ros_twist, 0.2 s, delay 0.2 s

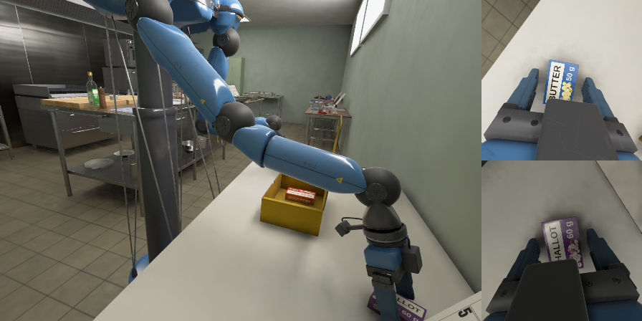R 732 -327 22, 34 -15 -93, -40 -92 1, 80. L 372 309 21, 31 21 -93, 57 -82 0, 73. Base. Camera 577 -750 400, -37 87 -32, 91 40 5

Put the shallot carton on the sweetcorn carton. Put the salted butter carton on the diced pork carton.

right_twist: {linear: {x: 0.000, y: 0.000, z: 0.000}, angular: {x: 0.00, y: 0.00, z: 0.00}}
right_gripper: {position: 0.049}
left_twist: {linear: {x: 0.000, y: 0.000, z: 0.000}, angular: {x: 0.00, y: 0.00, z: 0.00}}
left_gripper: {position: 0.038}
cmd_vel: {linear: {x: 0.000, y: 0.000}, angular: {z: 0.00}}
